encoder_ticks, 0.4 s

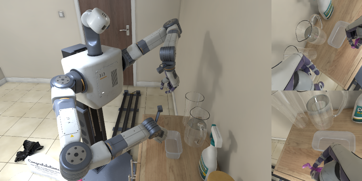R joints 71 33 -92 107 -89 49 -119, 392 52 911, -67 43 -60, 74 46 -49, 0, tips 16 35 124, 16 55 125, 7 45 63, -10 43 56, -22 42 51. L joints -48 131 63 128 106 -87 77, 364 195 1089, -52 9 -85, -85 -16 50, 9, tips 15 -30 124, 15 -63 125, 6 -44 74, -10 -40 66, -22 -39 60. Torso joints 709. Base. Camera 715 -547 1591, -51 68 -53, 81 59 -2
2860,2423,1004,3268,1033,2601,699,0,16,35,124,16,55,125,7,45,63,-10,43,56,-22,42,51,1497,3542,2769,3508,3258,1063,2921,9,15,-30,124,15,-63,125,6,-44,74,-10,-40,66,-22,-39,60,709,0,0,2048

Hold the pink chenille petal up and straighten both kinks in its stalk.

2838,2388,1043,3227,1203,2617,732,0,16,42,122,18,48,123,7,45,62,-11,43,56,-22,42,51,1494,3551,2770,3504,3259,1067,2926,9,15,-29,124,15,-64,125,6,-44,74,-10,-40,65,-21,-39,59,708,0,0,2048
